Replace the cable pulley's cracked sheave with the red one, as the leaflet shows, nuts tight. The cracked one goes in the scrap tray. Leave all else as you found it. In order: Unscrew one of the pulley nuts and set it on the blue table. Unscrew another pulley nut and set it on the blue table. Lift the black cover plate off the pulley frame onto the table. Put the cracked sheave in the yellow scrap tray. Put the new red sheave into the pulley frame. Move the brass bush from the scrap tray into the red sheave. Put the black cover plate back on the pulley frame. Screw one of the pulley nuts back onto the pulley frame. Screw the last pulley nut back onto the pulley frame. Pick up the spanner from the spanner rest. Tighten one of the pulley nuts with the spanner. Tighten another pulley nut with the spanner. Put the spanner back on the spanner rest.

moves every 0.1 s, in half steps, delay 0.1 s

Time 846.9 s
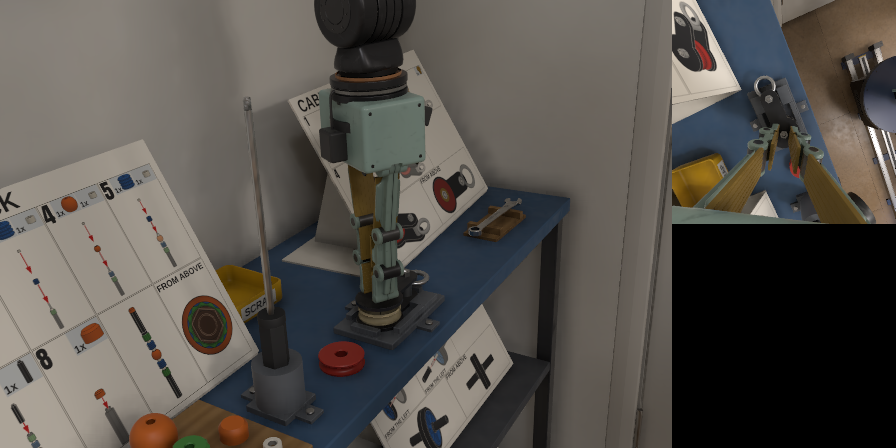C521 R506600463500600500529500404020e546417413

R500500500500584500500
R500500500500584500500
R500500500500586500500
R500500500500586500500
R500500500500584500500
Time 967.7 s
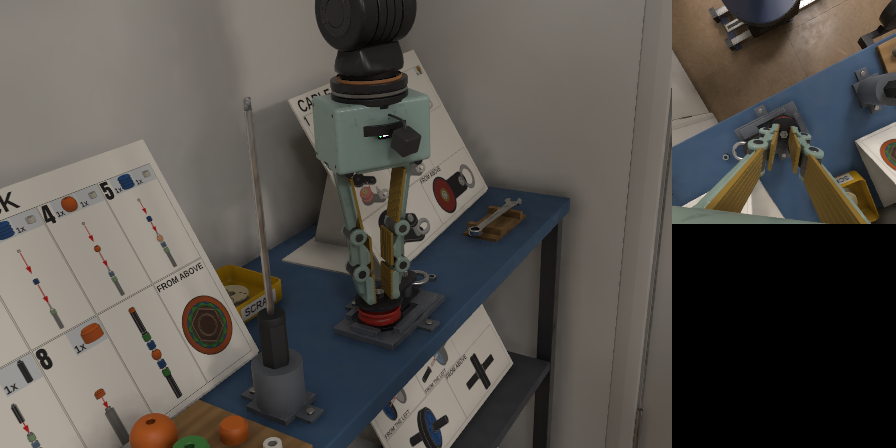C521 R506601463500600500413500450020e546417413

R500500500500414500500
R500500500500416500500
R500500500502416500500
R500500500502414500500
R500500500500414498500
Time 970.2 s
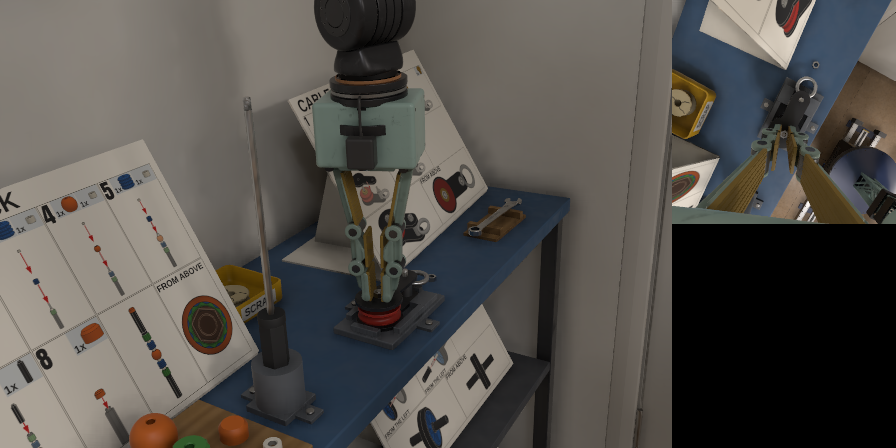C521 R506601463500600500594500467012e546417413

R500500500500586500500
R500500500500586500500
R500500500500586500500
R500500500500584500500
R500500500500584500500
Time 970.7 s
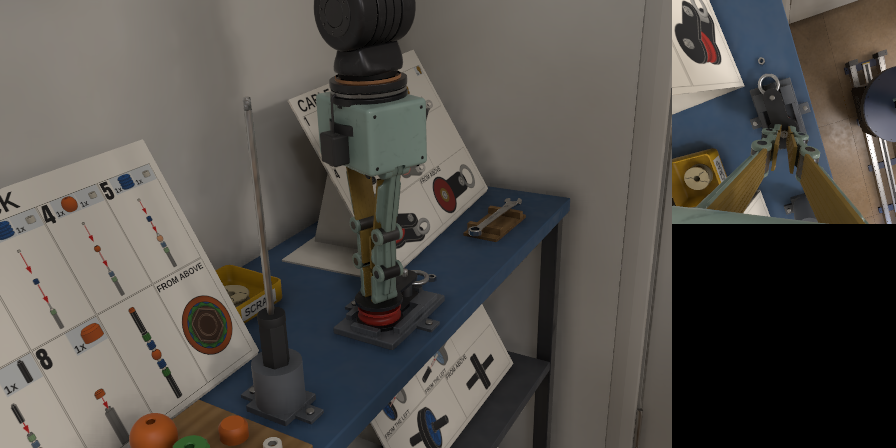C521 R506601463500600500544500410012e546418413

R500500500500586500500
R500500500500586500500
R500500500500584500500
R500500500500584500500
R500500500500586500500
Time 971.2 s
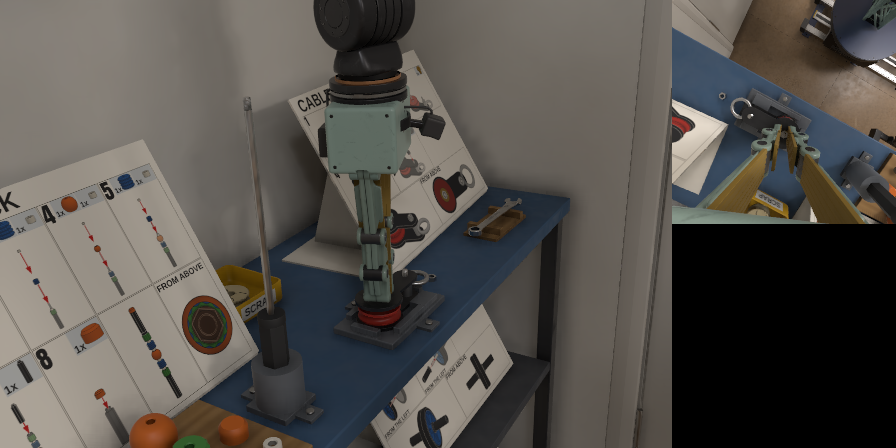C521 R506601463500600500462500407012e546418413

R500500500500586500500
R500500500500586500500
R500500500500584500500
R500500500500584500500
R500500500500586500500
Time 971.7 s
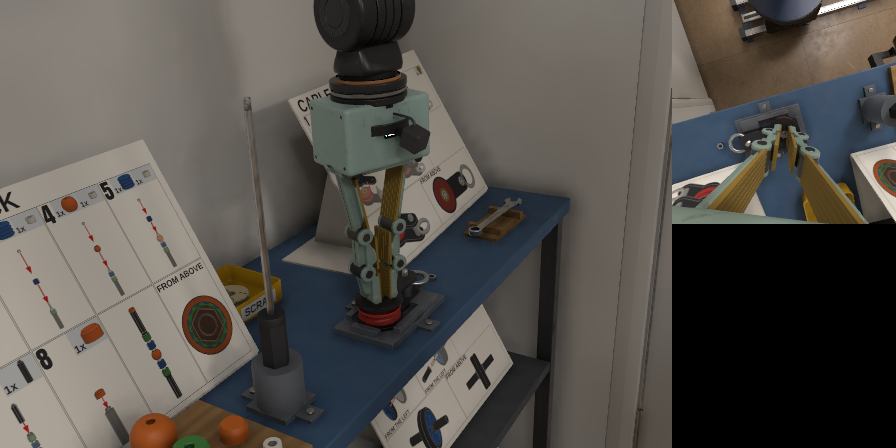C521 R506601463500600500409500460012e546418413

R500500500500586500500
R500500500502586500500
R500500500502584500500
R500500500500584500500
R500500500500584502500
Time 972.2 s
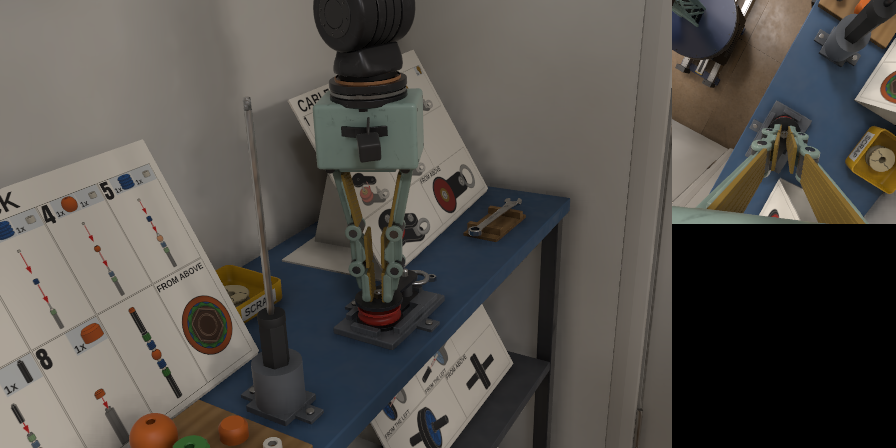C521 R506601463500600501406500535012e546418413

R500500500500586502500
R500500500500586500500
R500500500500586500500
R500500500500586500500
R500500500500584502500
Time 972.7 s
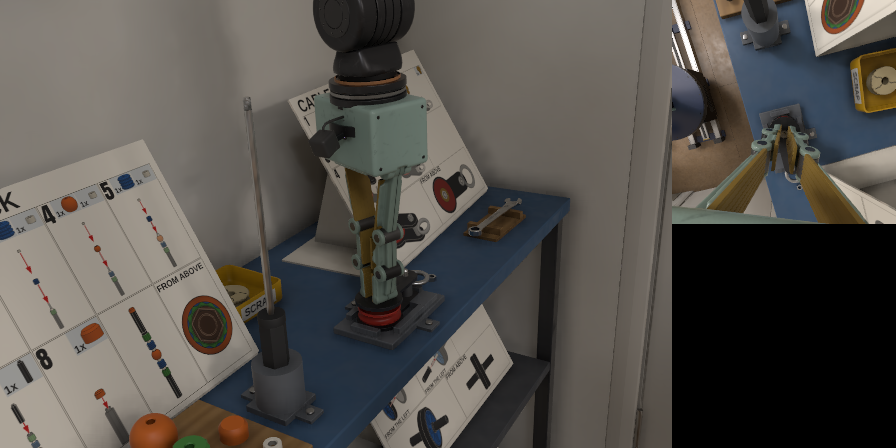C521 R506601463500600500450500587012e546418413

R500500500500584500500
R500500500500586500500
R500500500500586500500
R500500500500584500500
R500500500500584500500
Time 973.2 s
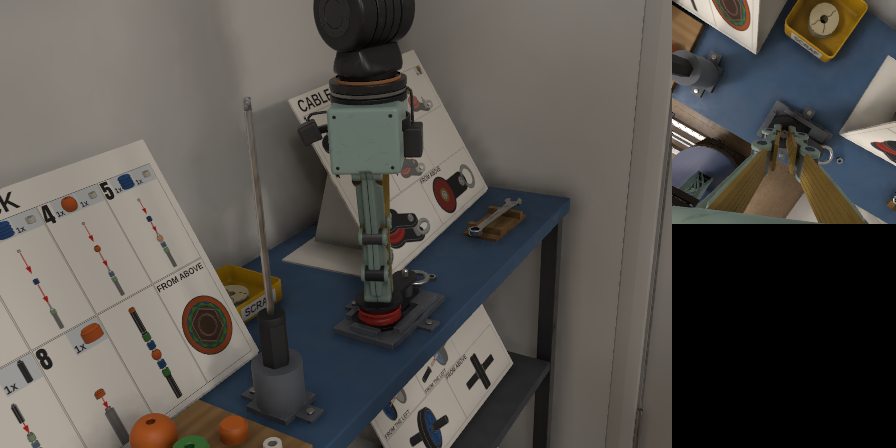C521 R506601463500600500532500595012e546418413

R500500500500570500510
R500500500502544502508
R500500500502518500500
R500502500500504500500
hold
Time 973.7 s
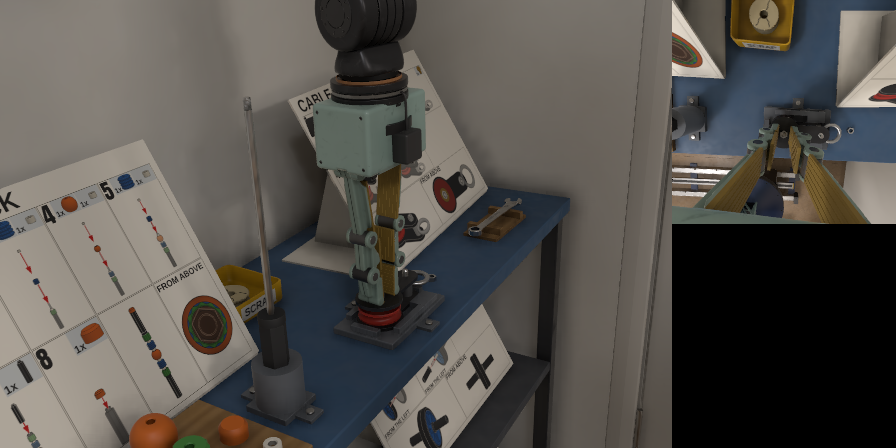C521 R506601463500600501563500578020e546417413

hold
hold
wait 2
R500500500500466500500
R500500500500432500500
R500502500500414500500
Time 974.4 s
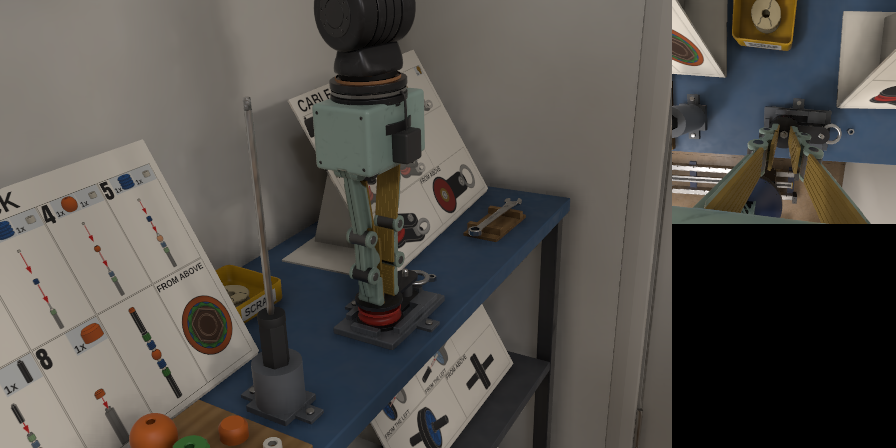C521 R506601463500600500550500586020e546418413

R500502500500414500500
R500500500500414500500
R500500500500414500500
R500502500500416500500
R500502500500416500500
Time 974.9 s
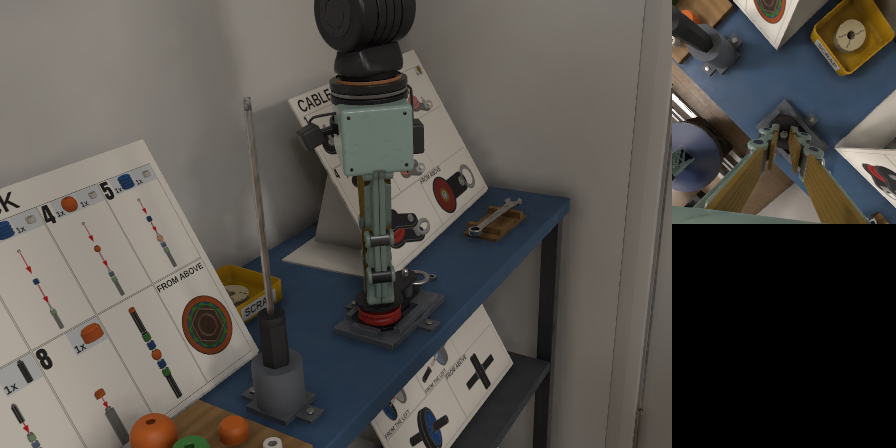C521 R506601463500600500476500597020e546418413

R500500500500416500500
R500502500500414500500
R500502500500414500500
R500502500500414500500
R500502500500416500500
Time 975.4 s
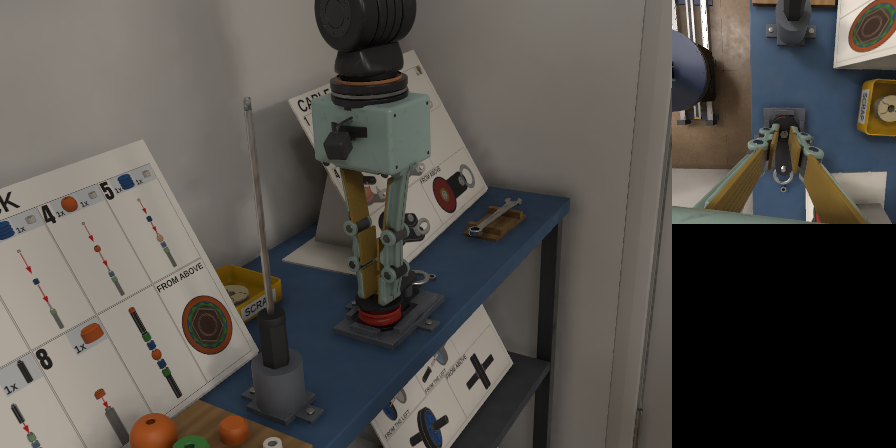C521 R506601463500600500415500553020e546418413

R500502500500416500500
R498502502500416500500
R498502502500414500500
R500502500500414500500
R500502500500416500500
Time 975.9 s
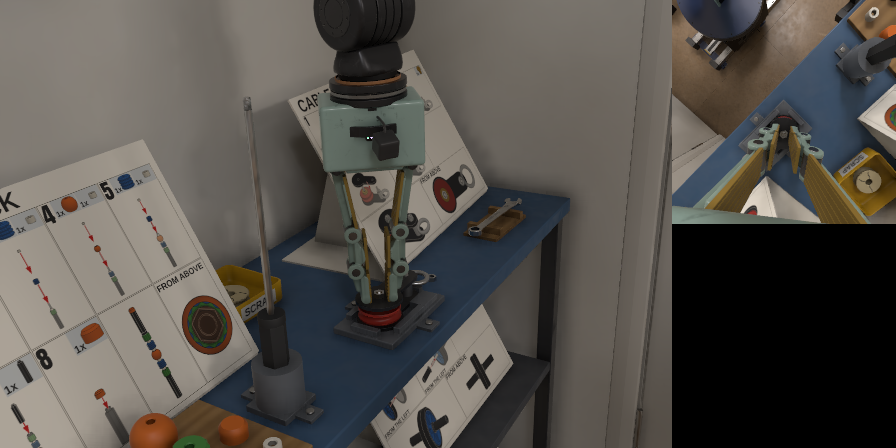C521 R505601463500600500401500487020e546418413

R500502500500416500500
R500502502500414500500
R500500500500414500500
R500500500500416500500
R500502500500416500500
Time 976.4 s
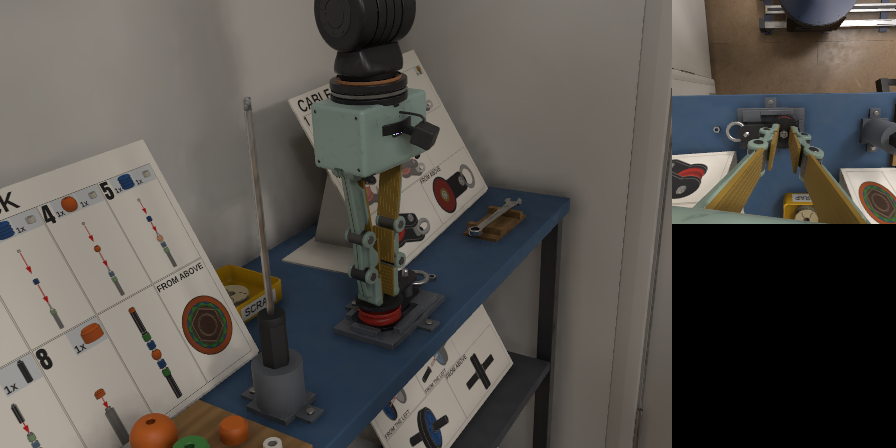C521 R506601463500600500438500422020e546418413

R500502500500414500500
R500500500500414500500
R498502500500414500500
R500502500500416500500
R500500500500416500500
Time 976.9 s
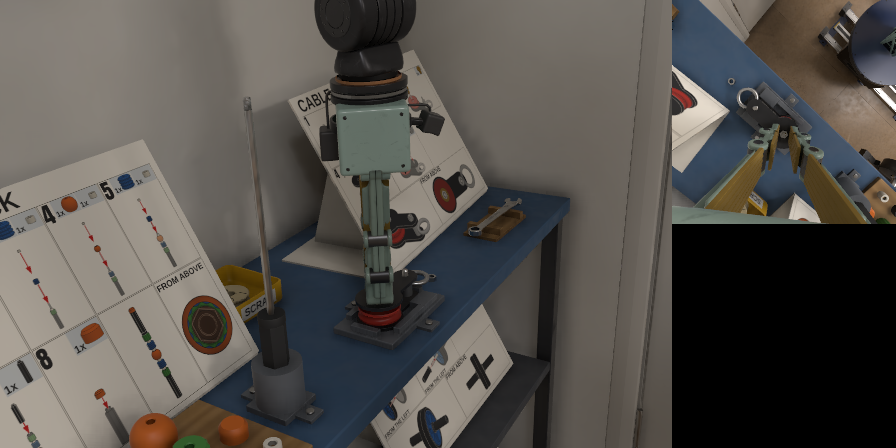C521 R506601463500600500517500401020e546418413

R500500500500416500500
R500502500500414500500
R500502500500414500500
R500502500500416500500
R500502502500416500500
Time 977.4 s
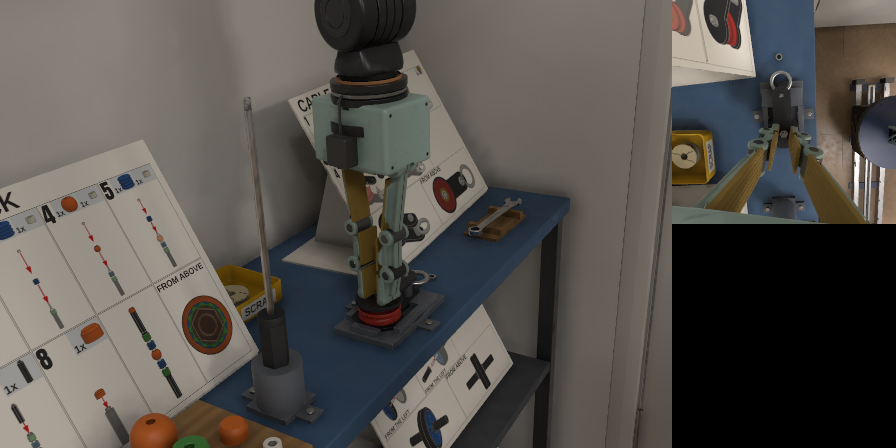C521 R506601463500600500576500435020e546418413

R500502502500416500500
R500502500500430500480
R498502500500458500500
R498500500500482500500
hold
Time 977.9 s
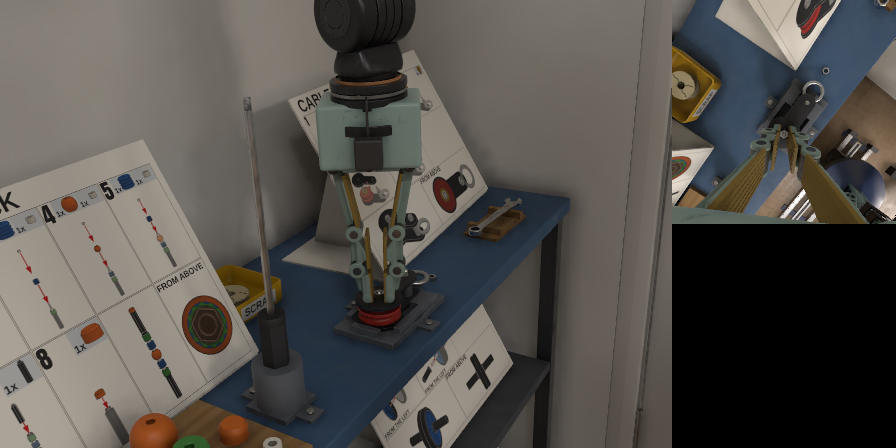C521 R506602463500600500600500493012e546418413

R500500500
hold
hold
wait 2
R500500500500534500500
R500500500500566500500
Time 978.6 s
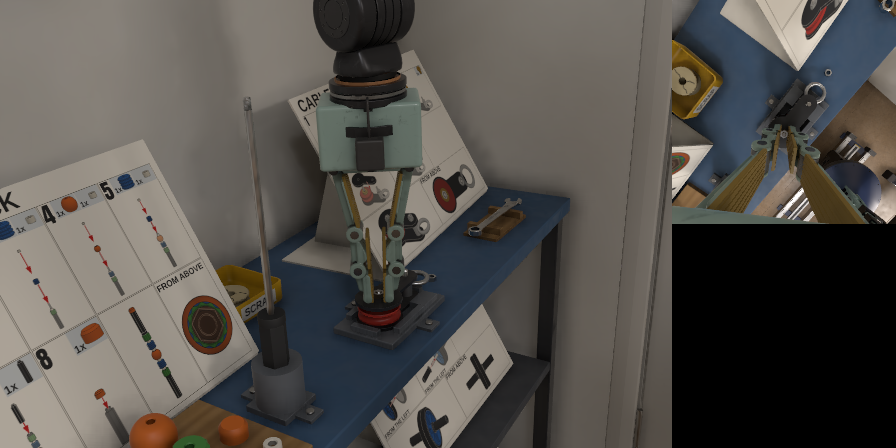C521 R506602463500600500600500493012e546418413

R500500500500584500500
R500500500500584500500
R500500500500584500500
R500500500500584500500
R500500500500584500500
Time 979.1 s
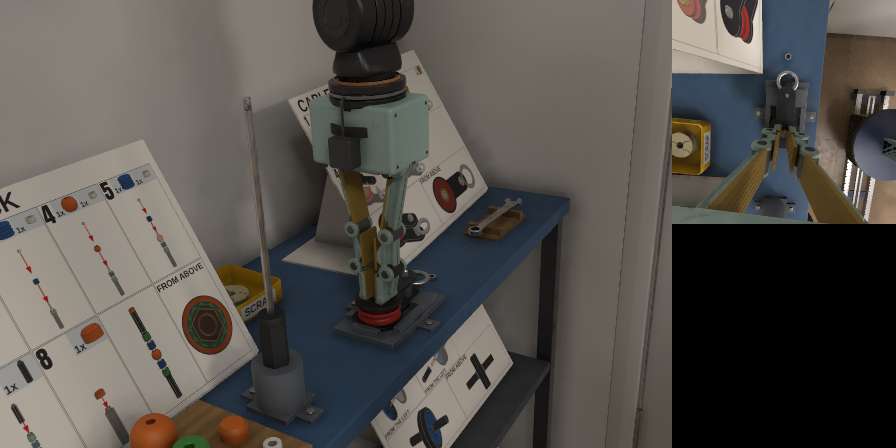C521 R505602463500600500568500427012e546418413

R500500500500584500500
R502500500500584500500
R502500500500584502500
R500500500500584500500
R500500500500584500500
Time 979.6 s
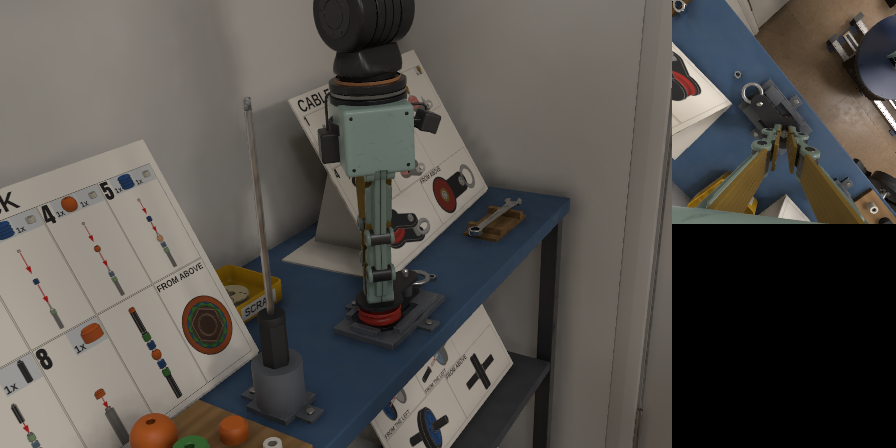C521 R506602463500600500500500400012e546418413

R500500500500584500500
R500500500500584502500
R500500500500584500500
R500500500500584500500
R500500498500584500500
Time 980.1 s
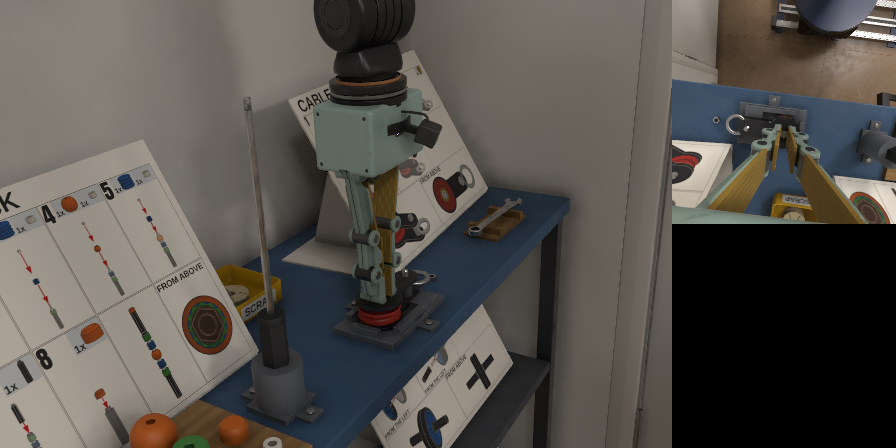C521 R505602463500600500437500423012e546418413

R500500498500584502500
R500500498500584500500
R500500500500584500500
R500500500500584500500
R500500500500584502500
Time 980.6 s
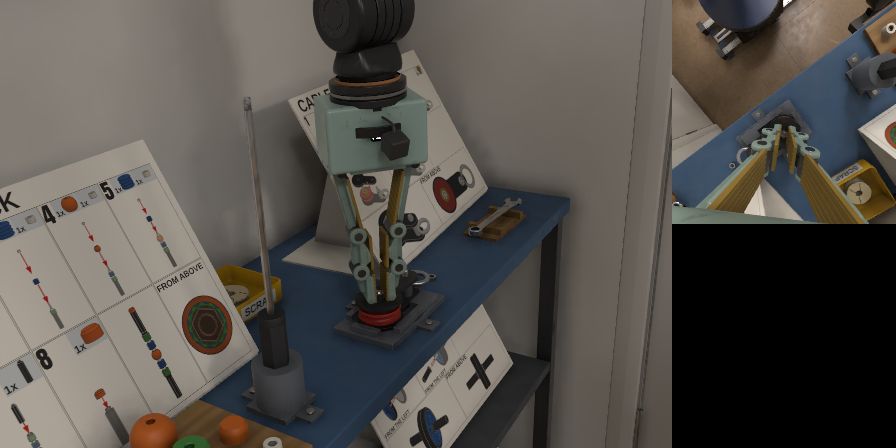C521 R506602463501600500400501495012e546418413

R500500498500584502500
R500500498500584500500
R500500498500584500500
R500502498500586500500
R500502500500584502500
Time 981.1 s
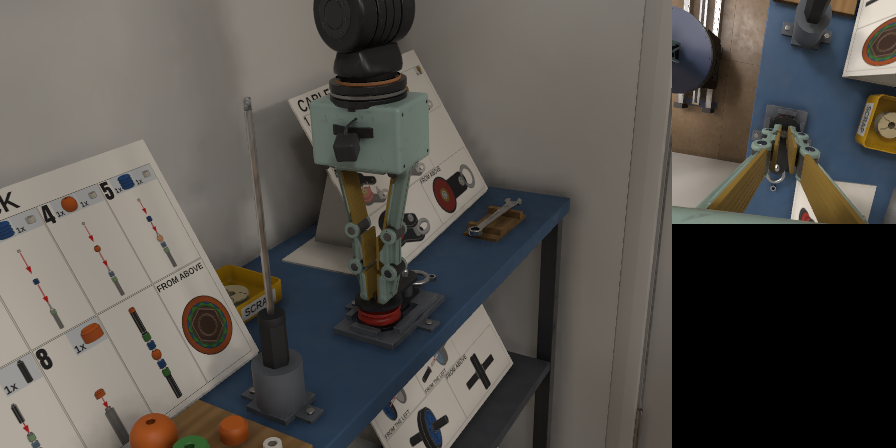C521 R506602463500600500424500564012e546418413

R500502500500584500500
R500502500500584500500
R500502498500574500500
R500502498500542502500
hold
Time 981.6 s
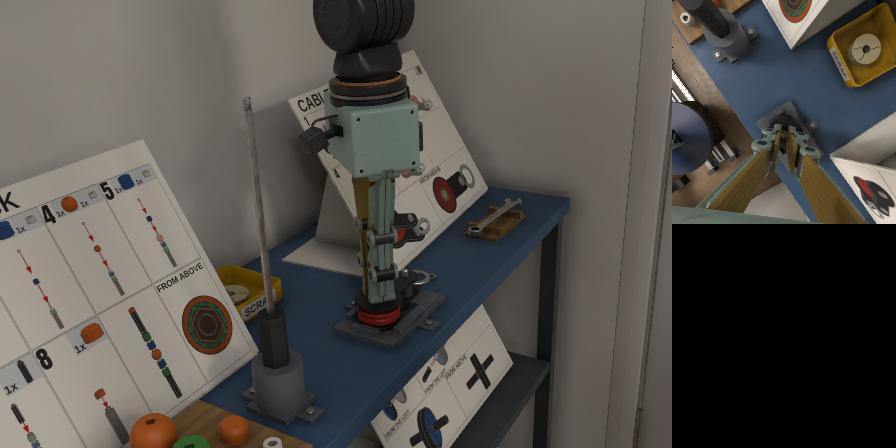C521 R506602463500600501478499598012e546418413

hold
R500502500500536500500
R500502500500570500500
R500502500500586500500
R500502500500580502500
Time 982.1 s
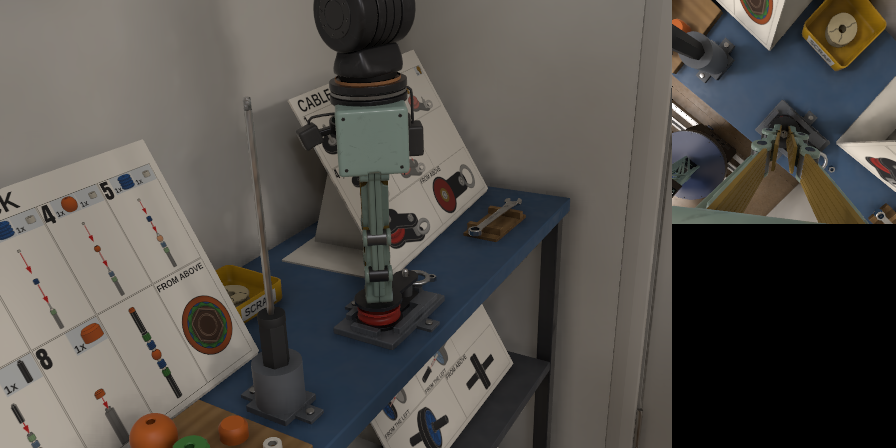C521 R506602463500600501515499599012e546418413

R500502500500552500500
R500502500500522500500
hold
hold
hold
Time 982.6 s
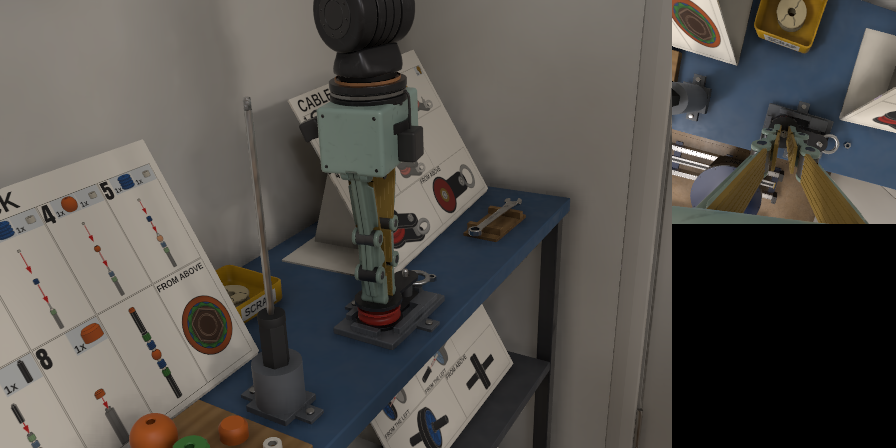C521 R506602463500600501544499590012e546418413

hold
R500502500500502500511
hold
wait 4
R500502500
hold
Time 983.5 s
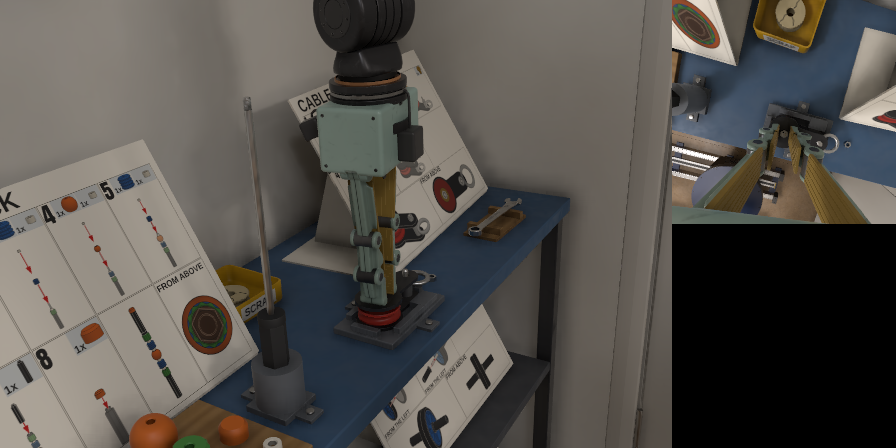C521 R506601463500600501544499590023e546418413

R500492500500496500500
R500474502500492500500
R503464507500474500500
R508472513500448500500
R513490518498428500500
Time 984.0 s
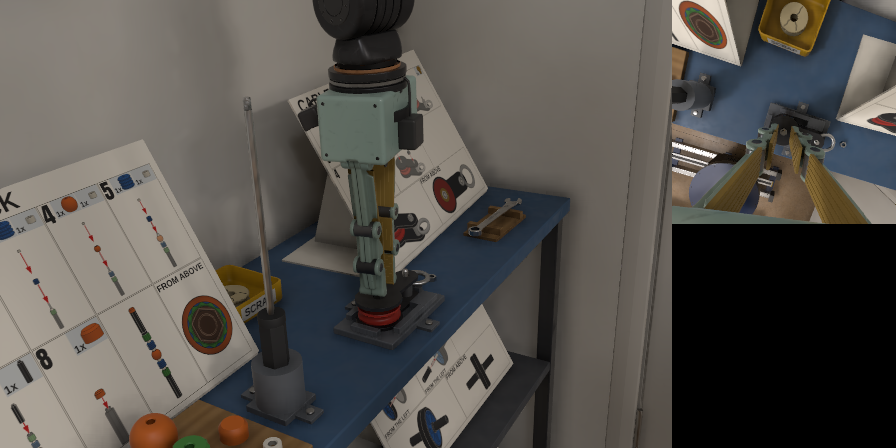C521 R506596464500600501533499594023e549414411

R513498520498418500500
R513500520500418500500
R513500520500418500500
R513500518500418500500
R513500520500418500500
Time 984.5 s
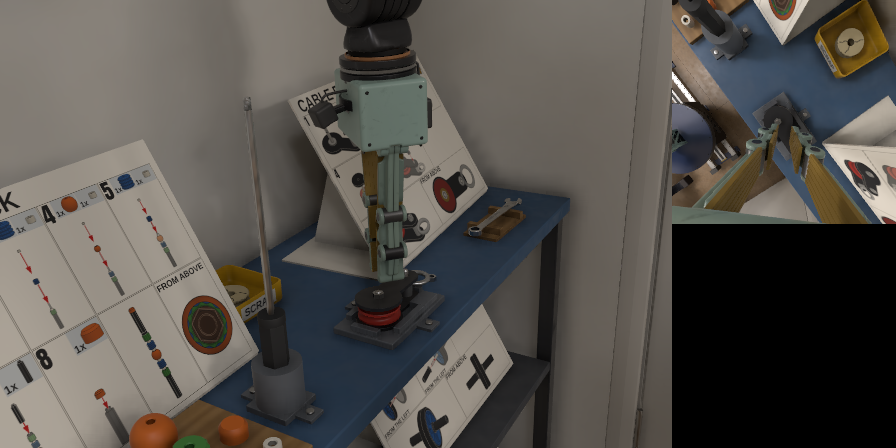C521 R509596468500600500469500595023e551415414

R513500518500418498500
R515500520500418498500
R513500520500418500500
R513500520500418500500
R513500518500418500500
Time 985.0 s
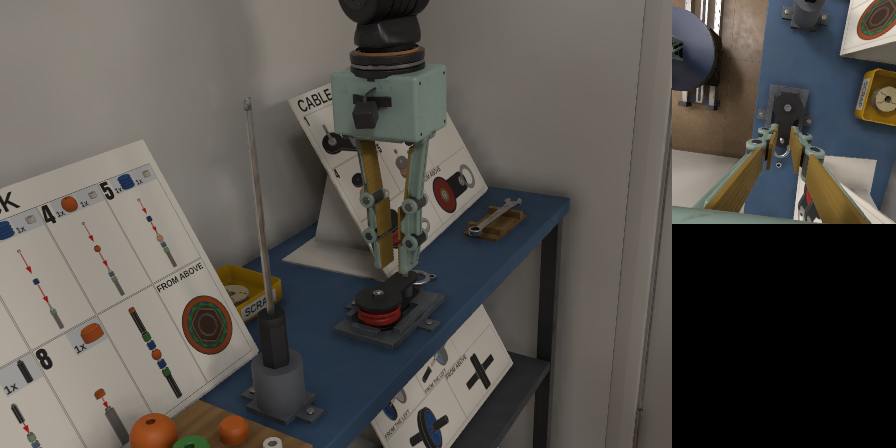C521 R513595474500600500410500543023e554416417

R513502520502418500500
R513500520502420500500
R513500520500420500500
R513500520500418500500
R513500520500418500500
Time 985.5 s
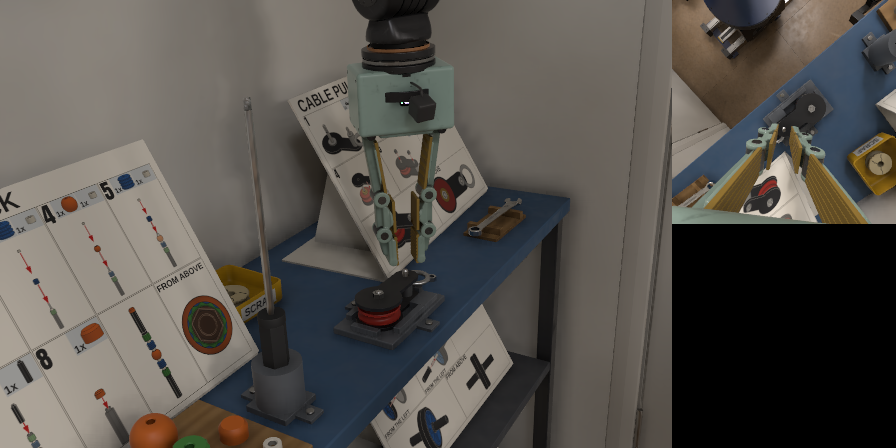C521 R516596478500600500402500478023e556417419

R513498518502418500500
R513500520502418498500
R513500518500418498500
R512500518500418500500
R513500520500418500500
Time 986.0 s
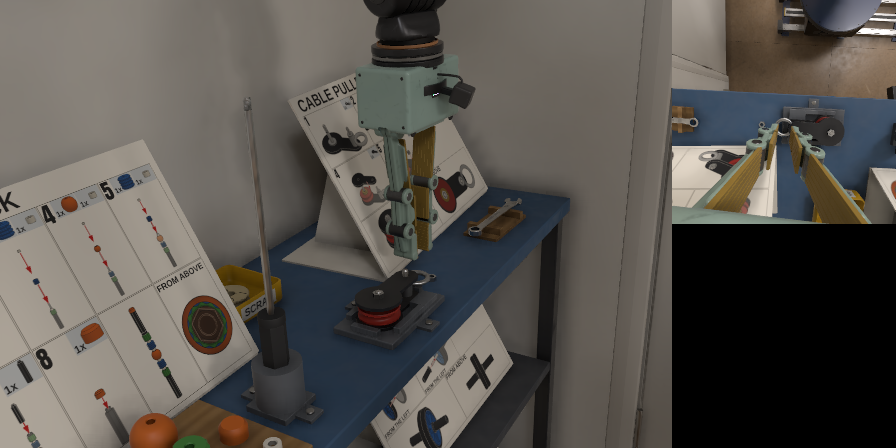C521 R520596484500600499449500414023e558418423

R513500520502420500500
R513502520502420500500
R513500520500420500500
R513500520500418500500
R513500518500418500500
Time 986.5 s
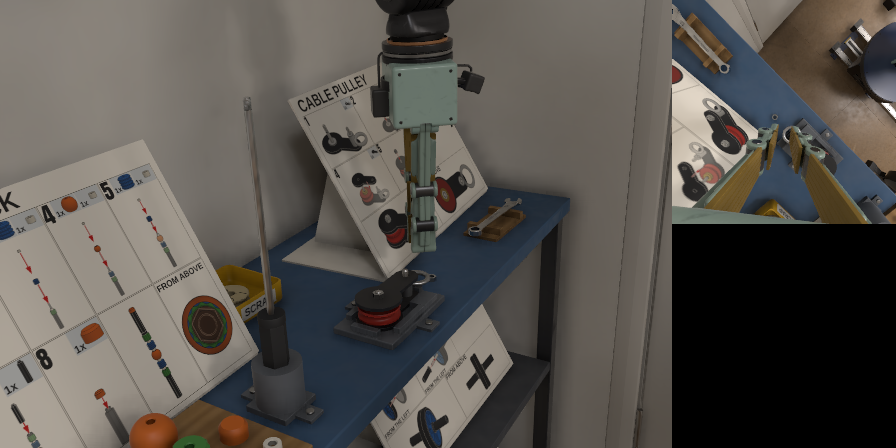C521 R523596489500600500519500402023e561419426

R513500518502418500500
R513504520502418500500
R512512518502428500500
R508524511500454500500
R503528505500478498500
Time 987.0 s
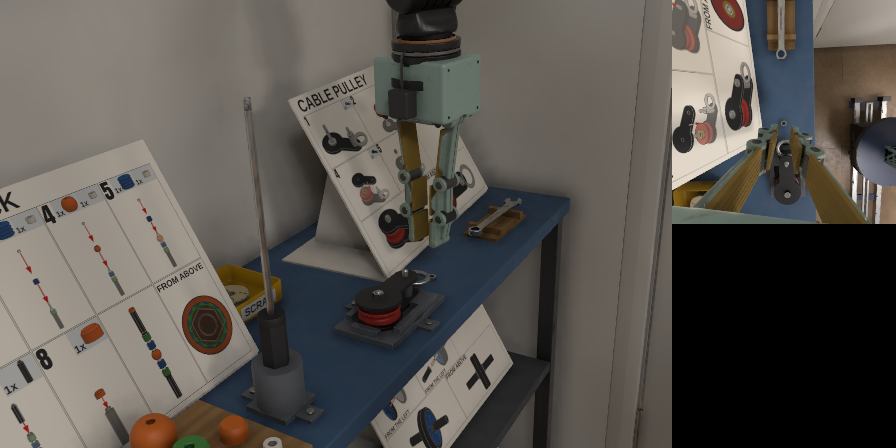C521 R526597494499600500578500437023e562422429

hold
R500504500502498500500
hold
hold
hold
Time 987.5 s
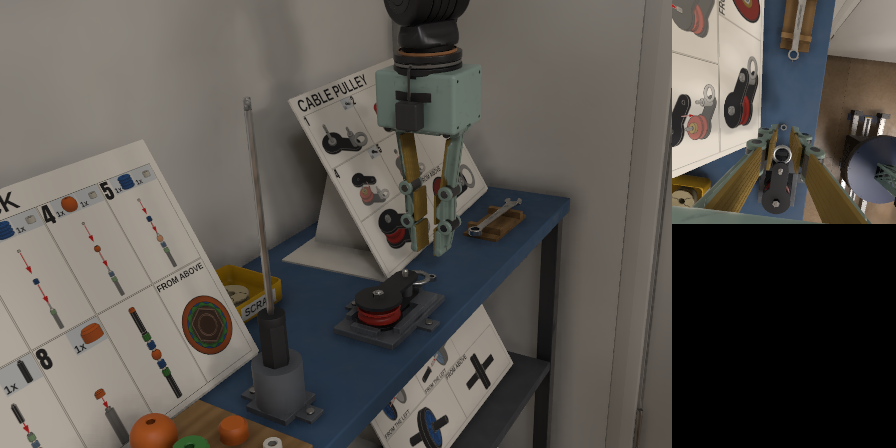C521 R526600494500600500581500442023e562423430

R500518500
R500536500500502500500
R500548500
R500544502
R500538502
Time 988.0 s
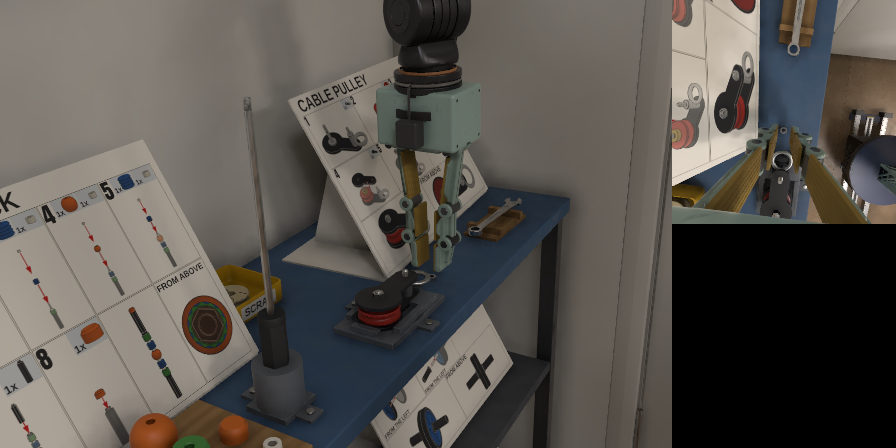C521 R526608494500600500581500441023e559428434

R500532500
R500516498
hold
hold
R500502500500500500490
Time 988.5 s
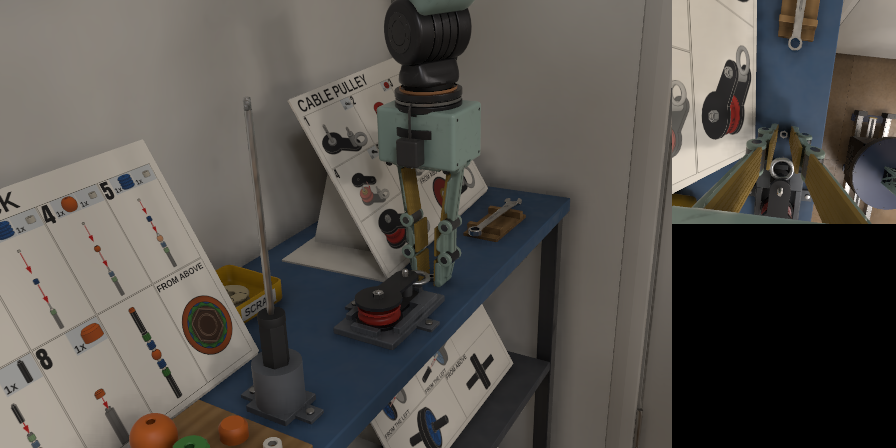C521 R526612494500600500581500441023e559430435

R500502500500500500490
R500502500500500500490
R500502500500500500482
hold
hold
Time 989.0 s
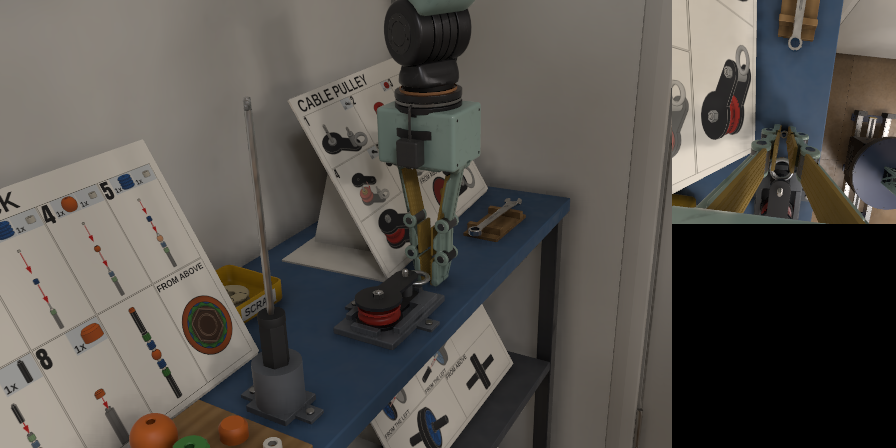C521 R526613494500600500581500441012e558431436

hold
hold
R500478500
R500456500
R498434500
R496434497500496500500
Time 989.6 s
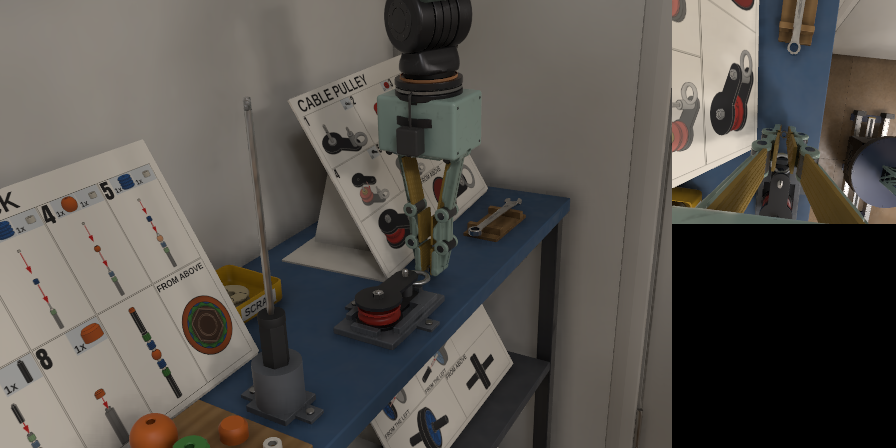C521 R526605494500600501581501441012e560426432

R490440486498478498500
R482450473498454498500
R472472459498430498500
R467488449498416500500
R464498444498410500500
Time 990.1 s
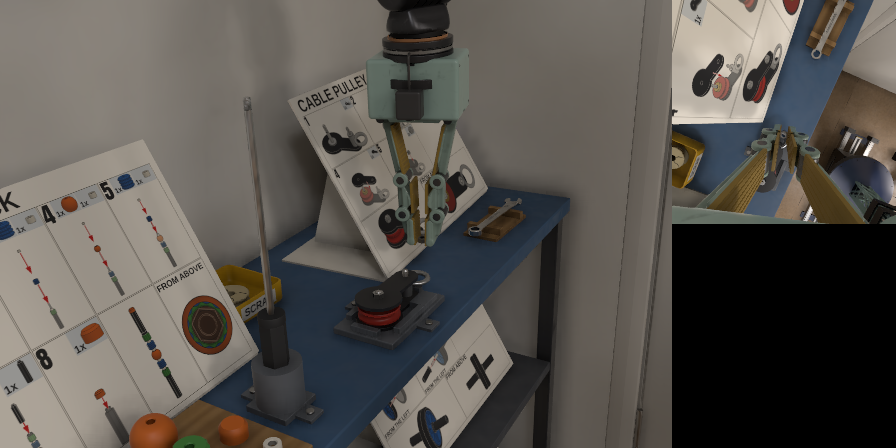C521 R521595486500600501598500483012e559418423

R465498446498412500500
R473508462498434500500
R485526478498462502500
R493526491498484502500
hold
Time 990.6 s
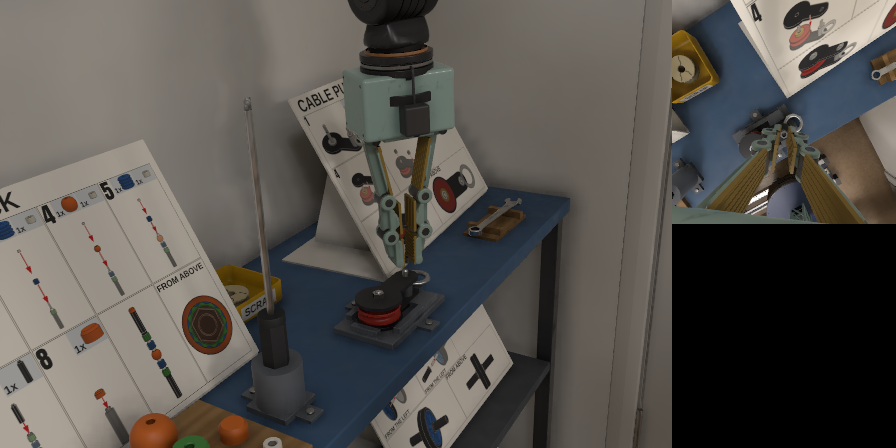C521 R515598478501600501595499531012e554417419

hold
hold
R500506500
R500510498
R500514500
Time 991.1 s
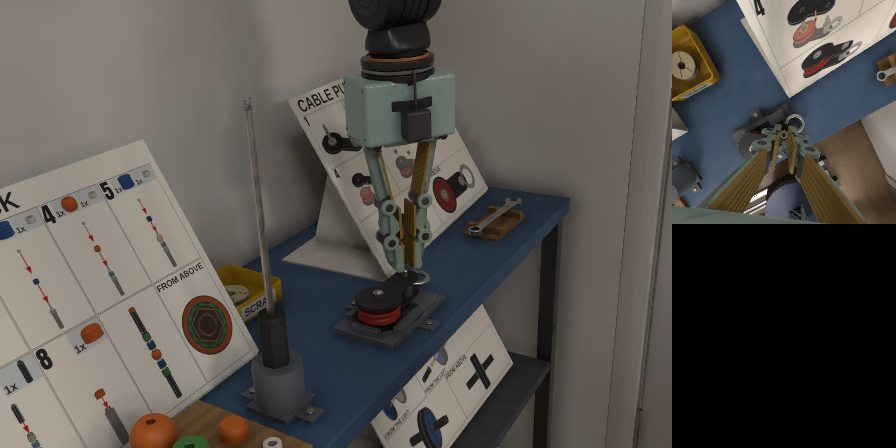C521 R515599478500600500595500532012e554419420

R500512500
R500508500
hold
hold
R500504500500534500500
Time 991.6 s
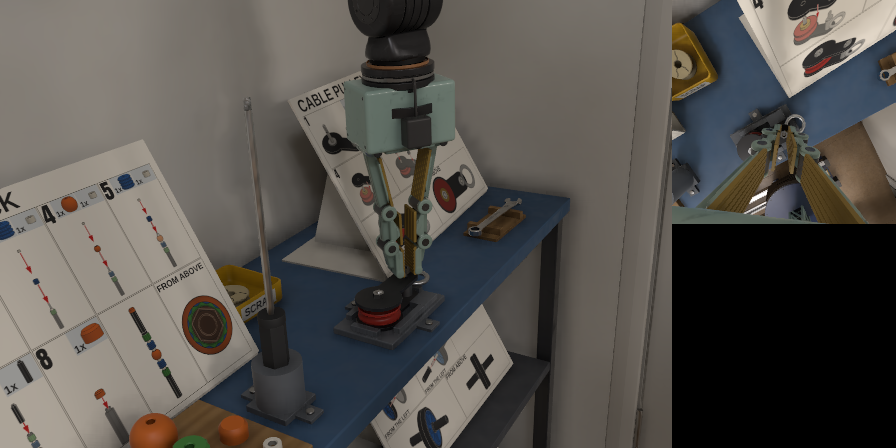C521 R515600478500600500595500532012e554419421

R500504500500568500500
R500504500500584502500
R500504500500586502500
R500504500500586500500
R500504500500586500500
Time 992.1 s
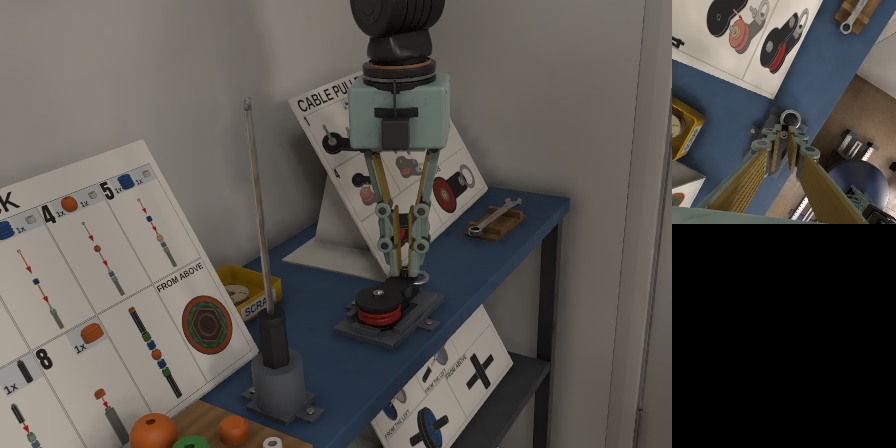C521 R515600478500600500596500472012e554419421

R500504500500586500500
R500502500500588502500
R500502500500588500500
R500502500500586500500
R500502500498584500500
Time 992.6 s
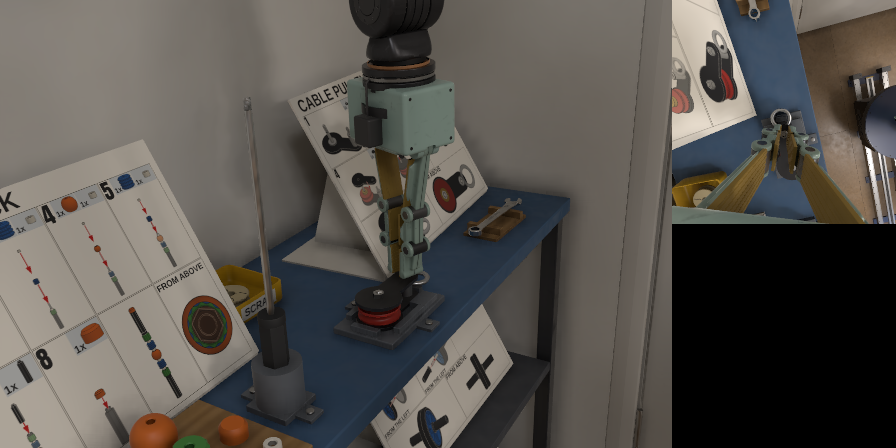C521 R515600478500600500542500409012e554419421

R500502500500586502500
R500502500500586500500
R500502500500586500500
R500502500500584500500
R500502500500584500500
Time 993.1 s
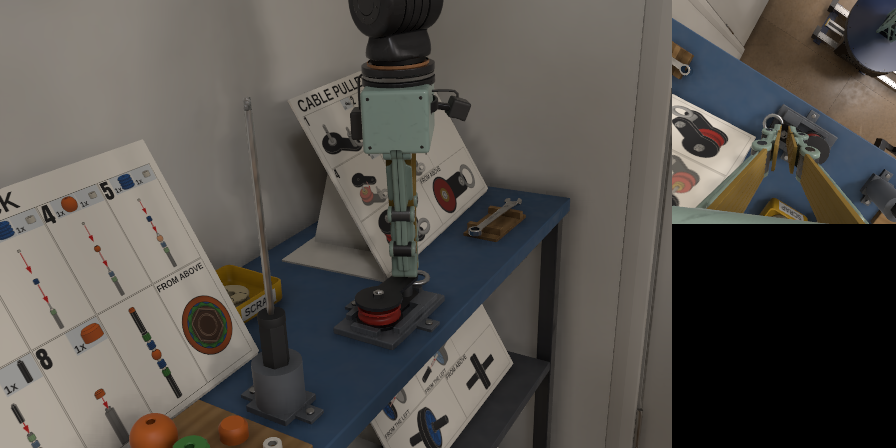C521 R516600478500600500467500405012e554419421

R498502500500586500500
R500502500500586500500
R500502500500584500500
R500502500500584500500
R500502500500586500500
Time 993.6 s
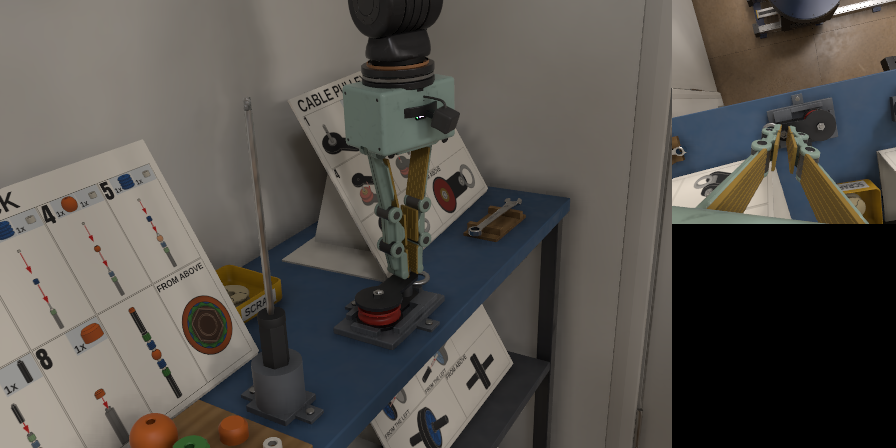C521 R515600478500600500415500448012e554419421

R500502500500586500500
R500502500500584502500
R500502500500584500500
R500502500500586500500
R498502500500586500500
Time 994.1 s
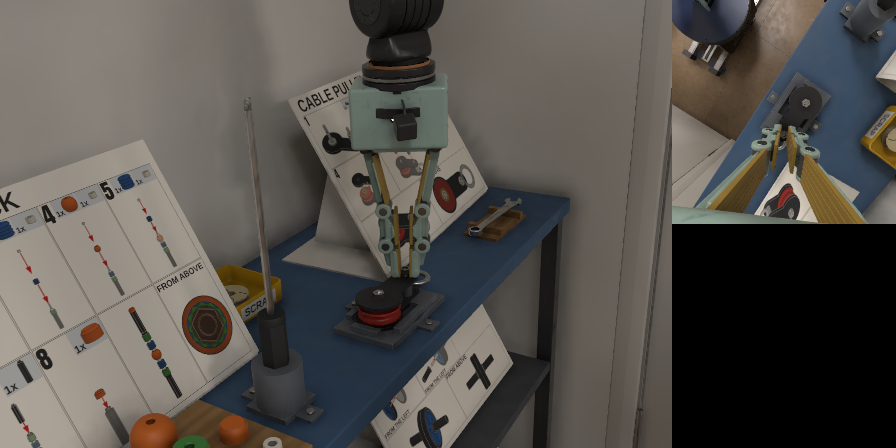C521 R515600478500600500402500522012e554419421

R498502500500584502500
R498502500500584500500
R500502500500586500500
R500502500500586500500
R500502500500584502500
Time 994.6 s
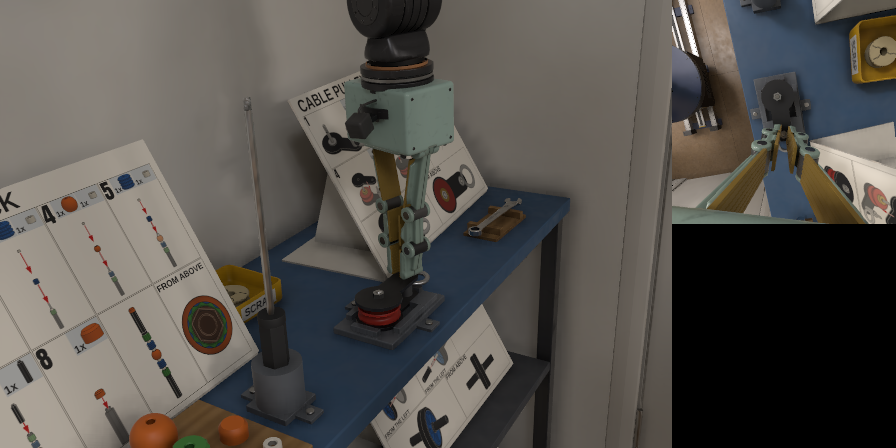C521 R515601478500600500452500588012e553420421

R500502500500584500500
R500502500500586500500
R500502500500586500500
R500502500500584500500
R500502500500584500500
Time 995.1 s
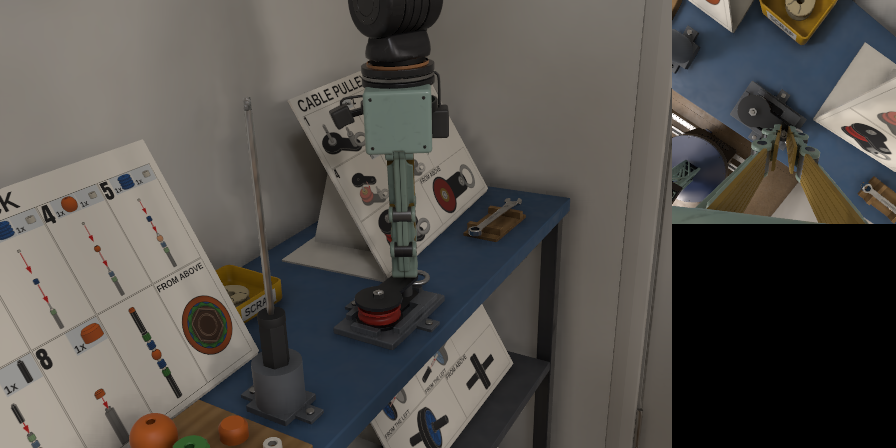C521 R515601478500600500526500597012e553420421

R500502500500584500500
R500502500500568500510
R500502500500540500508
R500502500500516500500
hold
